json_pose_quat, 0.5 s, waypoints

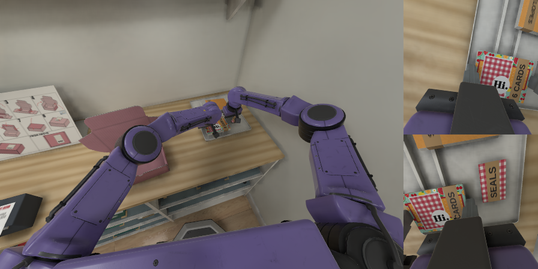R 664 -244 856, 17 2 -98, 17 -98 1, 0. L 638 -91 858, 43 9 -90, 18 -98 -1, 0. Base. Head -8 52. Camera 125 -11 1450, 61 -8 -79, -14 -99 0
{"right": {"position": [0.664, -0.244, 0.856], "rotation": [0.001, -0.992, -0.088, -0.088], "gripper": 0.000}, "left": {"position": [0.638, -0.091, 0.858], "rotation": [0.027, -0.970, -0.088, -0.224], "gripper": 0.000}, "base": [0.000, 0.000, 0.000], "head": [-0.138, 0.909]}

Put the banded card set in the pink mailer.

{"right": {"position": [0.629, -0.206, 0.910], "rotation": [0.008, -0.992, -0.092, -0.087]}, "left": {"position": [0.602, -0.060, 0.912], "rotation": [0.022, -0.970, -0.091, -0.224]}}
